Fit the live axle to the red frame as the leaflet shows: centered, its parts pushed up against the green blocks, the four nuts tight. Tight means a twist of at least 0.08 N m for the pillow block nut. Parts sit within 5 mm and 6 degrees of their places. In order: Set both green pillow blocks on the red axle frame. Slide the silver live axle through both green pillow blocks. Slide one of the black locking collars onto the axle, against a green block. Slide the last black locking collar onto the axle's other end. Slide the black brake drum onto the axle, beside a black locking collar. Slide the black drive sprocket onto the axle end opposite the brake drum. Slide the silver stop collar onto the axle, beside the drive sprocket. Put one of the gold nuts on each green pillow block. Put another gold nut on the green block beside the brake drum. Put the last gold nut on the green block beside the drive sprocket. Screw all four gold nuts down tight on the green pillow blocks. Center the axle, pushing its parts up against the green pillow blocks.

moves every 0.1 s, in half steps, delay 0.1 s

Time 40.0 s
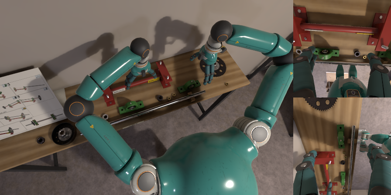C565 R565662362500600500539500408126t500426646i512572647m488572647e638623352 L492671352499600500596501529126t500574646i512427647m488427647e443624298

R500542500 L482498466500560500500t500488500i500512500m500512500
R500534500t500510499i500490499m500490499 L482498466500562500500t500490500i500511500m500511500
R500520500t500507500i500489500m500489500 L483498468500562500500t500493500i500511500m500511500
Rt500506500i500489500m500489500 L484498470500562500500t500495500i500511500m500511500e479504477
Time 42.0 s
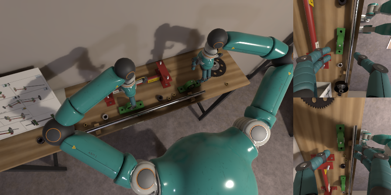C565 R565670362500600500539500408060t500461645i512538646m488538646e639625352 L481670329500600500534500406059t500539645i512463647m488463647e427631281

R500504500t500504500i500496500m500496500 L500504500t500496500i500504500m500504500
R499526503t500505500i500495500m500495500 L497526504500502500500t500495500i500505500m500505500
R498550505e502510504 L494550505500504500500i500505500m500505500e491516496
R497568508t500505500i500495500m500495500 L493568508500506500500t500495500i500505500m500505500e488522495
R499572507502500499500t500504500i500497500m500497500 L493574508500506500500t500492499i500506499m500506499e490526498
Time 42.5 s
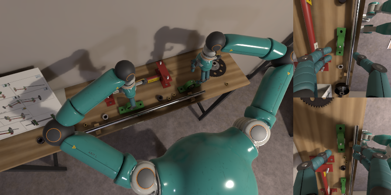C565 R565675363500600500539500408052t500465645i512534646m488534646e639627353 L480675330500600500533500406052t500535645i512466647m488466647e426632281

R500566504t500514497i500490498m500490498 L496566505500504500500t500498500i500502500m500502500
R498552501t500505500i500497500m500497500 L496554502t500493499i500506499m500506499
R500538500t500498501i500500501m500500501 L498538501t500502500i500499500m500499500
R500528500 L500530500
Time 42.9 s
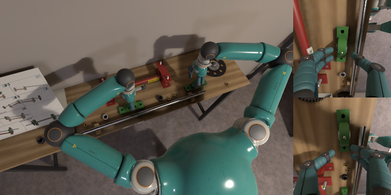C565 R564689364500600500539500408035t500475644i512527645m488527645e639631355 L479689331500600500530500405042t500530645i512471646m488471646e425638281

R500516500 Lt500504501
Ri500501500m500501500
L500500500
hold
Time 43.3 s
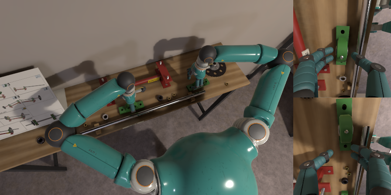C565 R564693364500600500539500408044t500468646i512530647m488530647e639633355 L479693331500600500530500405045t500532646i512470646m488470646e424639281

R500496500
R500480500
R500460500
R500444500
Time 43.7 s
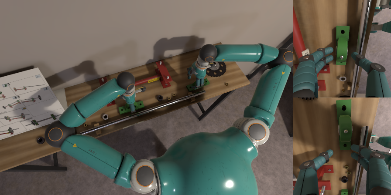C565 R564690364500600500539500408045t500468646i512530647m488530647e639632355 L479693331500600500530500405045t500532646i512470646m488470646e424639281

R500434500e495474491
R500428500e494470489
R498426501
R498438501
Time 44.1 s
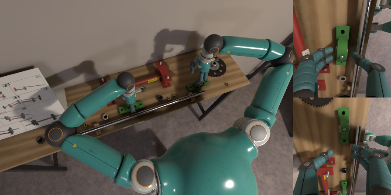C565 R564675364500600501539501408045t500468646i512530647m488530647e639627353 L479693331500600500530500405045t500532646i512470646m488470646e424639281

R500456500
R500478500
hold
hold
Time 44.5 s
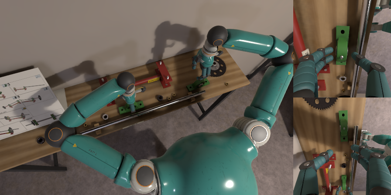C565 R564667364500600500539500408045t500468646i512530647m488530647e637624352 L479693331500600500530500405045t500532646i512470646m488470646e424639281

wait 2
R521516505
R543532509500498500500
R559546514
R559556514
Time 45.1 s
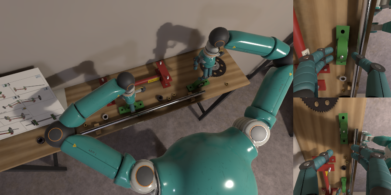C565 R568671365500600500539500408045t500468646i512530647m488530647e641626351 L479693331500600500530500405045t500532646i512470646m488470646e424639281

R543560509
R522560504 L500500500
R508556503e510510497
R501550502
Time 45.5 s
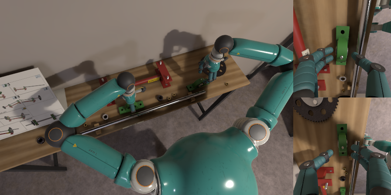C565 R578683367500600500540500408045t500468646i512530647m488530647e650632348 L479693331500600500530500405045t500532646i512470646m488470646e424639281

R500538500
R499530498
R500516500
hold
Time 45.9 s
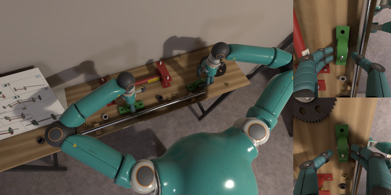C565 R578692367500600500540500408045t500468646i512530647m488530647e651634348 L479693331500600500530500405045t500532646i512470646m488470646e424639281

hold
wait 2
Rt500505500i500495500m500495500 Lt500495500i500504501m500504501
Rt500506500
Rt500506500i500495500m500495500 Lt500495500i500505500m500505500
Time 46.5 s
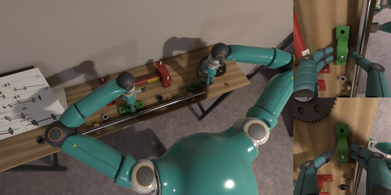C565 R578693367500600500540500408039t500471646i512527647m488527647e651634348 L479693331500600500530500405040t500529646i512472647m488472647e424639281

Rt500506500i500495500m500495500 Lt500495500i500506500m500506500
Rt500506500i500495500m500495500 Lt500495500i500506500m500506500
Rt500506500i500495500m500495500 Lt500495500i500505500m500505500
Rt500506500i500495500m500495500 Lt500495500i500506500m500506500
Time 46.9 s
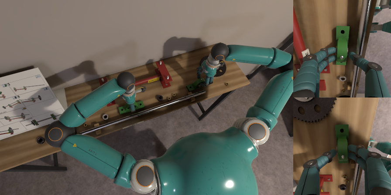C565 R578693367500600500540500408028t500478646i512522647m488522647e651634348 L479693331500600500530500405030t500524646i512477647m488477647e424639281

Rt500506500i500498500m500495500 Lt500495500i500506500m500506500
Rt500506500i500500499m500494500 Lt500495500i500501500m500501500
Rt500506497i500494498m500495498 Lt500495500
Rt500517492i500484495m500486495 Lt500488495i500511496m500511496
Rt500528484i500475490m500477489 Lt500478489i500521492m500521492
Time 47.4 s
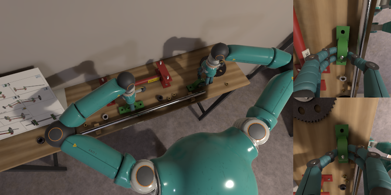C565 R578692367500600500540500408021t500483646i512521647m488520648e651634348 L479693331500600500530500405023t500519646i512479647m488479647e424639281

Rt500530482i500474489m500474488 Lt500470482i500528487m500528487
Rt500530483m500474488 Li500527488m500527488
Ri500474489m500473488
Lt500471484
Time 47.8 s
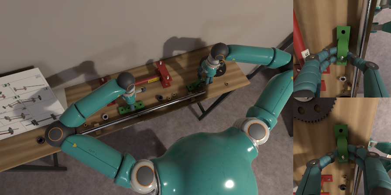C565 R578693367500600500540500408017t500485644i512520646m488519647e651634348 L479693331500600500530500405018t500517645i512482646m488482646e424639281

Rm500473487
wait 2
L500496500
L500494500
hold
Rt500528485
hold
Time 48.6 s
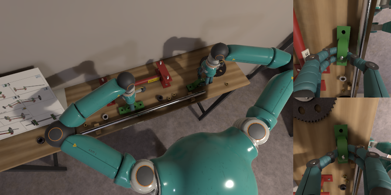C565 R578693367500600500540500408017t500485644i512520646m488519647e651634348 L479693331500600500530500405018t500517644i512482646m488482646e424639281

L500496500
R500488500 L500484500
R500466500 L500462500
R495448503501498502500 L500446500
R488442504500496500500 L495438498500496500500
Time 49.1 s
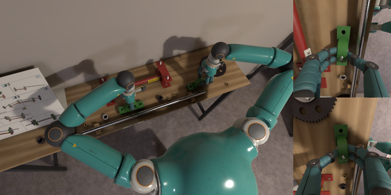C565 R578690367500600500540500408017t500485644i512520646m488519647e651633348 L479690331500600500530500405018t500517644i512482646m488482646e424638281

R482450505500488500500 L491440500500488500500
R480464508500474500500 L486448503500474500500
R479474511501466502500 L485454506500466500500
R475478513501464502500 L480456506500464500500e503478489
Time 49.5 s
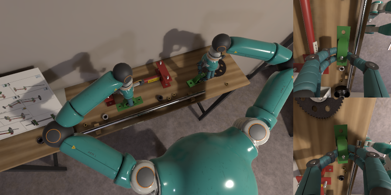C565 R574681368500600500549500413017t500485644i512520646m488519647e647631350 L477678331500600500539500408018t500517644i512482646m488482646e425634280

R471478513501464502500e471488513 L472458508500464500500e502480486
R470478511502462499500t500527485m500472486 L460462510500464500500e497490486
R470480511502464499500 L458470511500466500500e497490486
R469482514501464502500 L462478509500466500500
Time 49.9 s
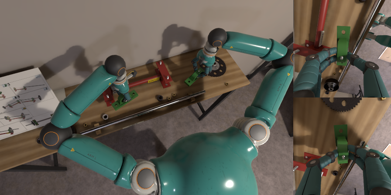C565 R569676371500600500571500429017t500485644i512520646m488519647e641629353 L471670333500600500562500422018t500517644i512482646m488482646e425631277

R469482514501464502500 L468484508500466500500
R471482513501464502500 L471488509500466500500
R469482514500464500500 L471488509500464500500
R469480514500464500500 L468488508501464502500
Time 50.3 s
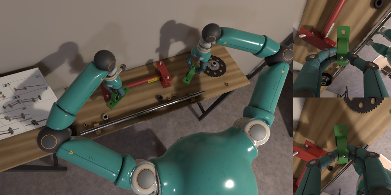C565 R562673374500600500587500451017t500485644i512520646m488519647e634628356 L463667335501600500580499440018t500517644i512482646m488482646e425630275

R468480512503464501500 L466488509501464502500
R471480513503464501500 L464490510500464500500
R471482513501464502500 L462490509500464500500
R471482513501464502500 L458492511500462500500
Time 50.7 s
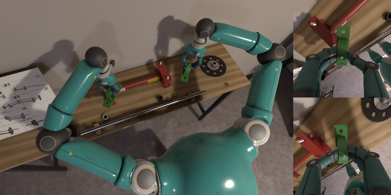C565 R554670378500600500598500479017t500485644i512520646m488519647e625628359 L455665338500600500594499467018t500517644i512482646m488482646e424630274

R471480513500464500500 L458490511500462500500
R471480513500462500500e463494506 L458490511500464500500
R468480512501464502500t500527486e463490503 L458492511500464500500
R471480513503464501500 L456492512501464502500
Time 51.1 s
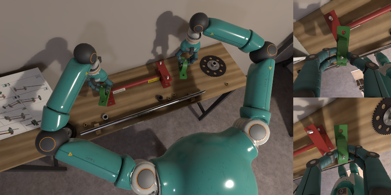C565 R549667380500600499600500504017t500485644i512520646m488519647e619628361 L447664340501600499600499491018t500517644i512482646m488482646e424630273

R471482513503464501500 L456490512501464502500
R472482512500468500500 L458490511500464500500
R480486508500476500500 L461492511500466500500
L463492511500468500500e504496503
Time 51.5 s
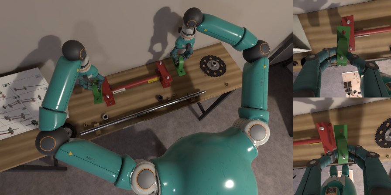C565 R542664383500600500596500529017t500485644i512520646m488519647e611627361 L438663342500600500598500518018t500517644i512482646m488482646e424631274

L474492507500478500500e505492504
L490492503501490502500
Rm500471485 L500496500
hold
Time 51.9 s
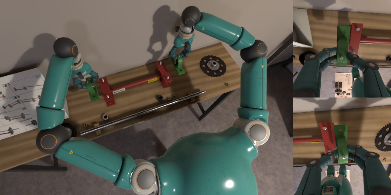C565 R541663384500600500594500534017t500485644i512520646m488519647e610627361 L432663344500600500594500534018t500517644i512482646m488482646e425630274

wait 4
R501494497 L501496497
Rt500526487
L501496497
hold
hold
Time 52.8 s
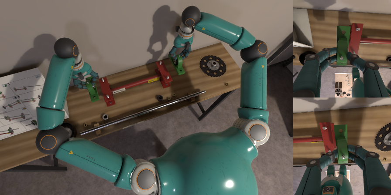C565 R541663383500600500594500534017t500485644i512519646m488519647e610627361 L432663344500600500594500534018t500517644i512482646m488482646e424630274

R477500494499498498500 L521500509
R453504488500498496500 L540506520499500503500
R434508485501498493500 L553510529498500505500
R432510486500498491500 L556510529498500505500
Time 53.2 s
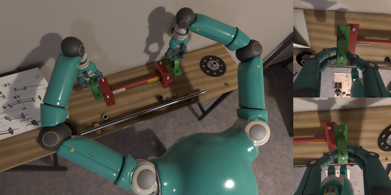C565 R535664382503600500594498535017t500485644i512519646m488519647e605627362 L437664347499600499594502534018t500516644i512482646m488482646e425630276

R446516488 L545514522
R469520493501500497500 L526520511
R489514497 L511512503
R496502497
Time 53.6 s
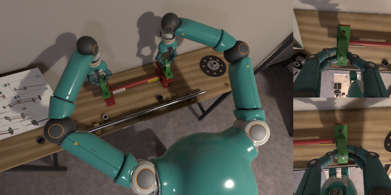C565 R525669380507600500593494535017t500485645i512519646m488519647e592628361 L445669351497600499594504534018t500517644i512482646m488482646e428631282

hold
hold
L500496500
hold
hold
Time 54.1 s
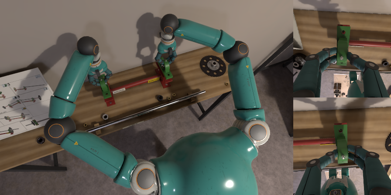C565 R524669380506600500593494535017t500485645i512519646m488519647e592628361 L445669351497600499594503534018t500517644i512482646m488482646e428631282

hold
R502502499 L500500500
R503508501 L498506501
R503512501 L498510501
R500510500m500471484 L500510500
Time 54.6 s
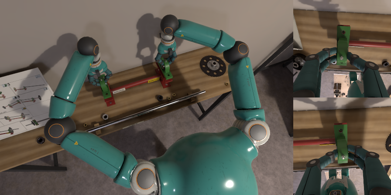C565 R525670380506600500593494535017t500485645i512519646m488519647e592629362 L445670352497600499594503534018t500517644i512482646m488482646e428632283

hold
L499498498
hold
hold
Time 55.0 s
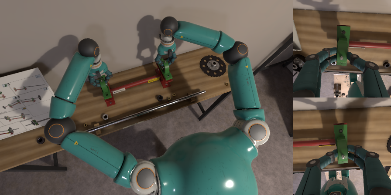C565 R525672380506600500593494535017t500485645i512519646m488519647e592630362 L445672352497600499594503534018t500517644i512482646m488482646e427632282

R502504499 L502504499
R502514499 L502514499
R502518499 L502518499
R501516497 L502516499e498500496
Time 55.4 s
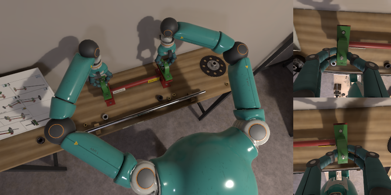C565 R525674380506600500593494535017t500485645i512519646m488519647e593631362 L445674352497600499594503534018t500517644i512482646m488482646e427633282

R502510499 L499508498
R502510499499500498500 L499504498
hold
hold
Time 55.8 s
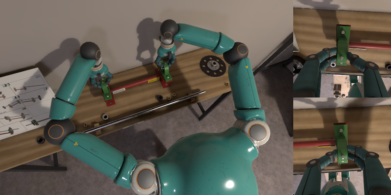C565 R524675380506600501593494535017t500484645i512519646m488519646e593631363 L445675351497600499594503534018t500517644i512482646m488482646e427633282

R504514503t500520491i500481492m500477489 L498508501t500478490i500520492m500521492
Rt500507498i500493498m500492497 Lt500492497i500507498m500507498
Rt500499500i500501500m500501500 L497508499498500501500t500501500i500499500m500499500
Rt500498500i500502500m500503500 Lt500502500i500498500m500498500
Rt500497500i500503500m500504500 Lt500503500i500497500m500496500
Rt500496500i500504500m500505500 Lt500504500i500496500m500496500
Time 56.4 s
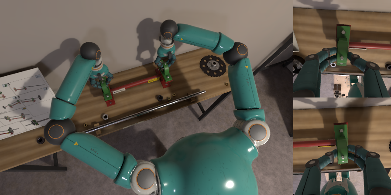C565 R524675380506600501593494535020t500483644i512521647m488520646e593631363 L445676351496600499594504534021t500519645i512480647m488480647e427633282

Rt500492501i500505500m500505500 Lt500506501i500496500m500496500
Rt500491502i500502500m500502500 Lt500506501
Rt500492502 Lt500505501
Rt500495501
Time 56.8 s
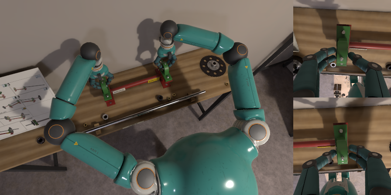C565 R525676380506600500593494535032t500475645i512525647m488525646e593632363 L445676351496600499594504534031t500524645i512476647m488476647e427633282

R500498500t500495500i500503500m500503500 L500496500t500504500i500496500m500496500
R500482500t500498500 L500482500
R499462498t500500499m500503500 L501464502t500502500
R499448498t500501500e491470487 L502448499
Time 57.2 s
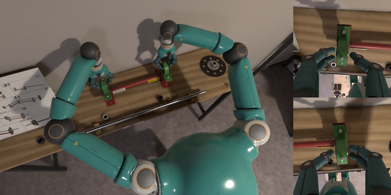C565 R525675380507600500593494535040t500469646i512526647m488526647e593631363 L445675351496600498594504534038t500529645i512473647m488473647e427633282

R500442500t500501500e491462482 L502440499
R501450502e493462481 L500450500
R500464500e493472486 L500464500
R498480501e495484491 L500482500
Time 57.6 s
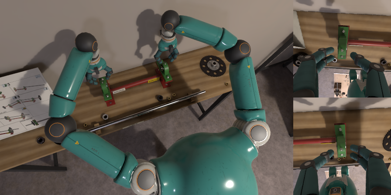C565 R525664380507600500593494535040t500471646i512528647m488528647e591624359 L445664351497600499594504534040t500529645i512472647m488472647e429629284

L500494500
hold
hold
hold
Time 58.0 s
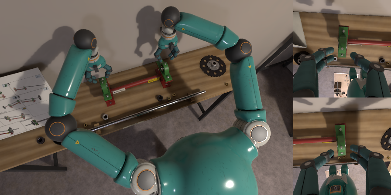C565 R525661380507600500593493535040t500471646i512528647m488528647e590622358 L445661351496600498594504534040t500529645i512472647m488472647e430628284

hold
R500502500 L499502503
hold
L498500501
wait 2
B500501500
B500504500
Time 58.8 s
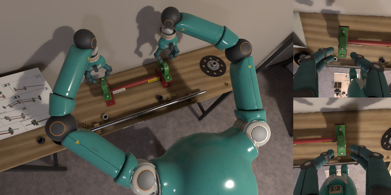C565 R525661380507600500593493535040t500471646i512528647m488528647e590622358 L445662352496600498594504534040t500529645i512472647m488472647e430628284

R498500501 B500509500
B500515500
B501522499
B501527499
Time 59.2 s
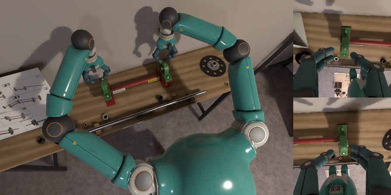C565 R522661379507600500593494535040t500471646i512528647m488528647e587622357 L442661351496600498594504534040t500529645i512472647m488472647e427628283

B501531499
B501533499
B501535499
B501535499
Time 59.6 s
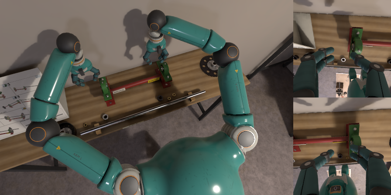C565 R508661375507600500594494535040t500471646i512528647m488528647e572622352 L428661346496600498594504534040t500529645i512472647m488472647e411628278

B501534499
B501531500
B501527500
B500523499
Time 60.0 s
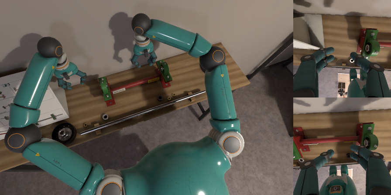C565 R496661371507600500594493535040t500471646i512528647m488528647e561622348 L416662342496600499594504534040t500529645i512472647m488472647e401628275

L503500501 B500517499
B500511500
hold
hold
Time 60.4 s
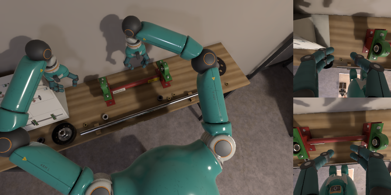C565 R488661368507600500594493534040t500471646i512528647m488528647e554622346 L408662340497600499594504534040t500529645i512472647m488472647e394628272

hold
hold
hold
R517510484500518500500t500503500i500497500m500497500 L508512480500480500500t500497500i500503500m500503500
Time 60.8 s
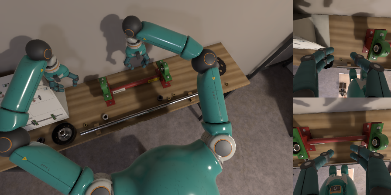C565 R489661368507600500594493534040t500471646i512528647m488528647e554622346 L409662340496600498594504534040t500529645i512472647m488472647e394628272

R536522470501540502500t500506498i500496499m500496499 L517524459502458499500t500494499i500505499m500505499
R552530457504556503500t500503500i500498500m500498500 L523530445502442499500t500497500i500503500m500503500
R557532450503566501500t500508498i500494499m500495499 L526534437502436499500t500493498i500506499m500506499
R561536448501570502500t500499501i500500501m500500501 L527538434502432499500t500501500i500499500m500499500
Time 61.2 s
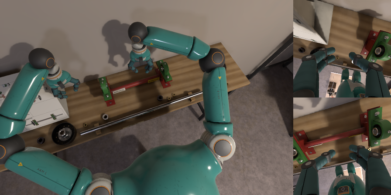C565 R497666361505600501600495504033t500475645i512525646m488525646e569622347 L412667331497600499579503562033t500525645i512475646m488475646e388629263

R563536447499570503500i500501500e581496491 L527538436503430496500i500499500m500499500
R563536447499570503500e578494486 L527538436501430497500t500503501
R562536445501570502500m500501500 L528536433501430497500
R562538445501570502500 L527536434501430497500
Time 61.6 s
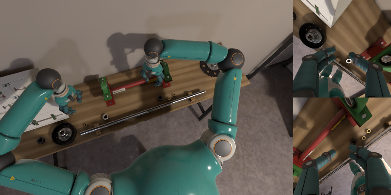C565 R509673352503600500592497460033t500475646i512525646m488525647e582622345 L418674319498600500545501589033t500526645i512476646m488476646e385631254

R561536448499570503500 L527536436501432497500
R561536448498570501500 L527538436499432498500
R558534452498566501500 L527536439498434496500
R545526461498552501500e549502477 L520528451498446496500
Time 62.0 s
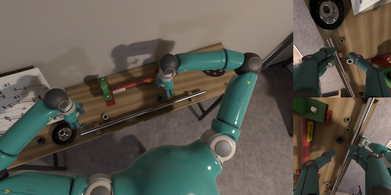C565 R522681340501600501560500420034t500474646i512525646m488525647e597623341 L424682305499600500496500600034t500526645i512475646m488475646e382633244

R531518473498536501500e534500482 L514520466499460498500e499498471
R516510487498520501500 L506512481500478500500
hold
R500500500 L500500500
